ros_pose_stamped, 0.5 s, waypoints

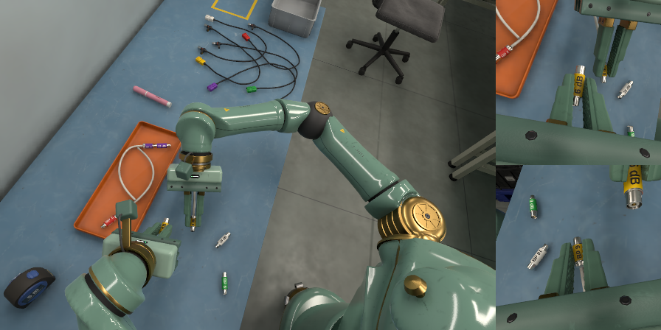R 606 -128 68, -24 70 -68, 95 32 0, 12. L 647 -70 125, 2 -65 -76, -99 -12 8, 12. Camera 528 77 706, 1 -52 -86, -95 -28 16
right_pose: {position: {x: 0.6057, y: -0.1279, z: 0.0680}, orientation: {x: -0.534, y: -0.744, z: -0.234, w: 0.328}}
right_gripper: {position: 0.0116}
left_pose: {position: {x: 0.6474, y: -0.0702, z: 0.1248}, orientation: {x: 0.711, y: -0.611, z: 0.233, w: 0.258}}
left_gripper: {position: 0.0116}

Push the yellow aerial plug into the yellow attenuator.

right_pose: {position: {x: 0.6482, y: -0.1376, z: 0.1203}, orientation: {x: -0.578, y: -0.700, z: -0.282, w: 0.309}}
right_gripper: {position: 0.0004}
left_pose: {position: {x: 0.6472, y: -0.0703, z: 0.1247}, orientation: {x: 0.711, y: -0.611, z: 0.233, w: 0.258}}
left_gripper: {position: 0.0001}
